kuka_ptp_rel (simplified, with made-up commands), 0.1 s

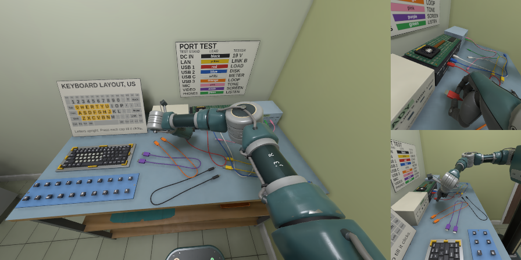R joints 86 3 -106 72 -121 103 -12, 623 13 51, 41 1 -91, 1 -100 -1, 5, tips 18 33 107, 18 59 109, 7 46 62, -10 43 56, -22 42 51. Torso joints 661. Base. Head -4 45. Camera 136 -7 564, 70 -5 -71, -7 -100 0

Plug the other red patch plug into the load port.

PTP_REL {A1 -0.04, A2 -0.18, A3 -0.03, A4 -0.61, A5 -0.06, A6 -0.25, A7 -0.36}
GRIP(0.0)
